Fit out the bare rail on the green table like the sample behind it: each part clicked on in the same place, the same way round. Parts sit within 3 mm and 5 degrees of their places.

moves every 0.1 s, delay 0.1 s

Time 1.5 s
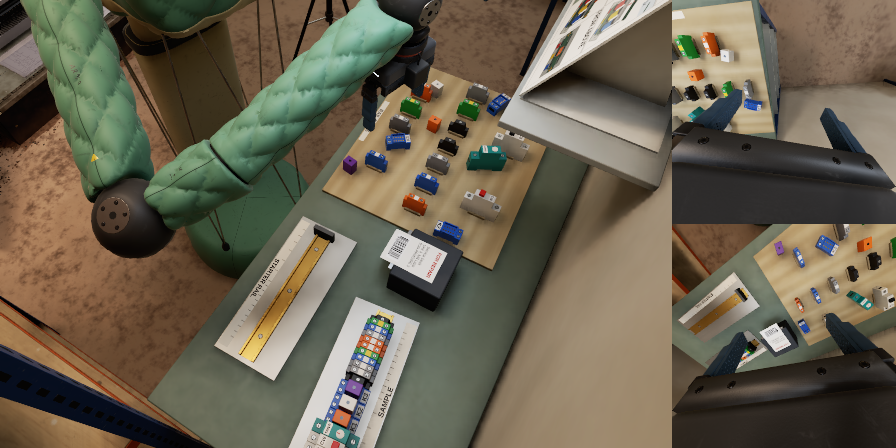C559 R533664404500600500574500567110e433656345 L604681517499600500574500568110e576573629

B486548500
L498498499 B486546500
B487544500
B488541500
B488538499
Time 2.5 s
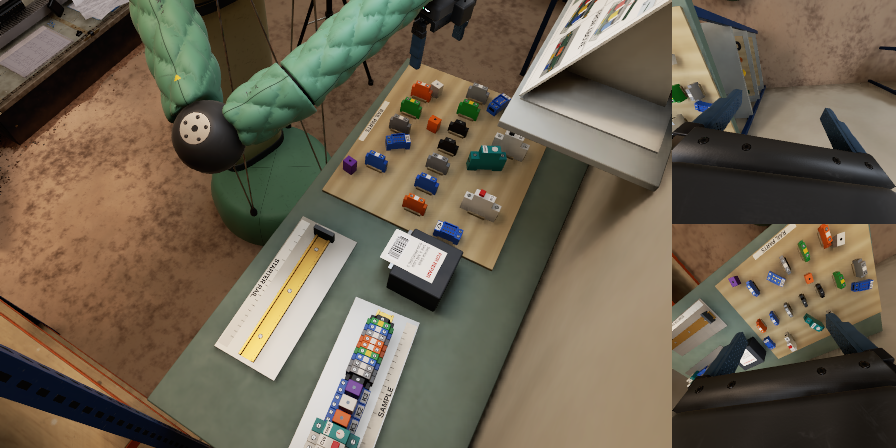C559 R554664438500600500574500567110e452656379 L625681551499600500574500568110e597574663

hold
hold
hold
hold
hold
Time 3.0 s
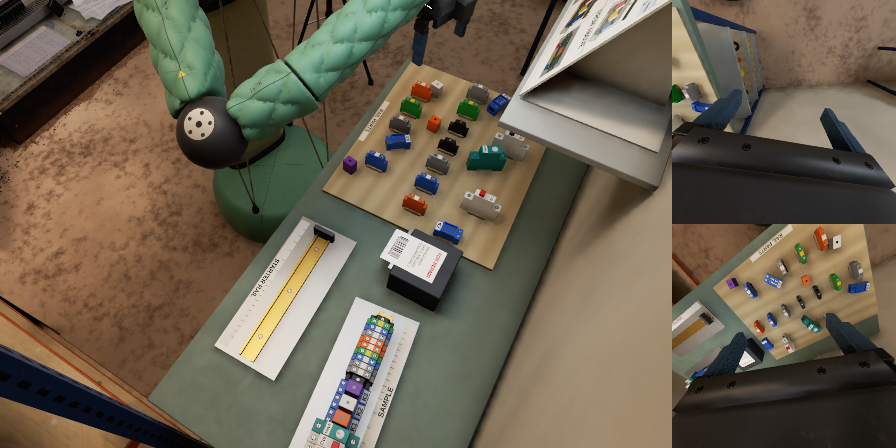C559 R554664439500600500574500567110e453656380 L625681551500600500574500568110e598574664

hold
hold
hold
hold
R498501499 L498498500
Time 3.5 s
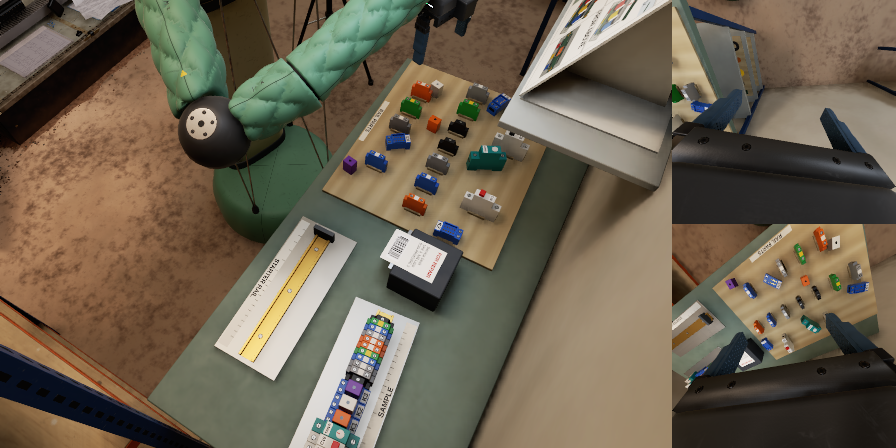C559 R555664440500600500574500567110e454656380 L625681552499600500574500568110e597574664

R501512500500502500500e500491496
R506525500500505500493e499480492
R516533499500511500500e504472491
R524536498500517500485e512472495
R531535497500522499500e520489504
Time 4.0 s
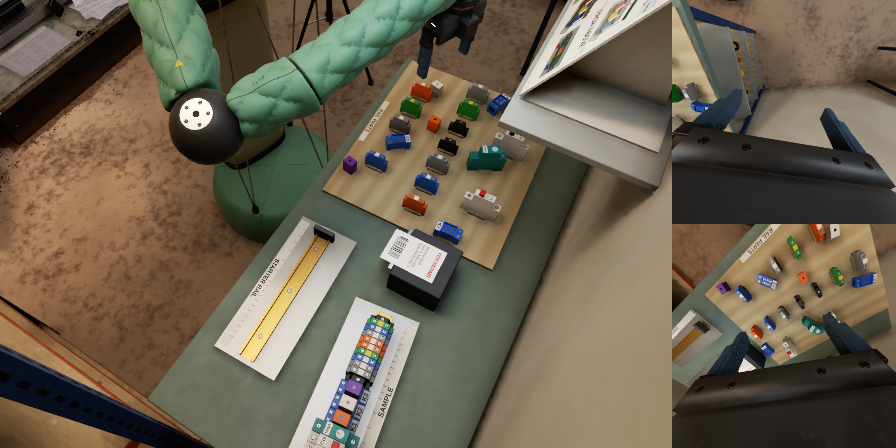C559 R560675439499600500581501558095e453649377 L625681552500600500574500568110e597574664

R535531496500524499491
R538530497500525499500
R540528496500527499492
R540527497500528499500
R540526497500528499492
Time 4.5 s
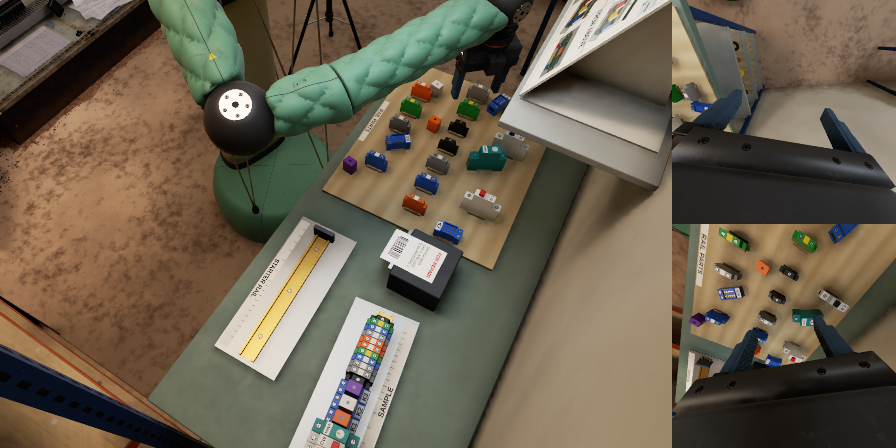C559 R580693437499600500599501515078e465650383 L626681552499600500574500568110e597574664

R540525497500528499500
R540525497500527499492
R539527497499526499500
R534526497499524499497
R526524498500519499500
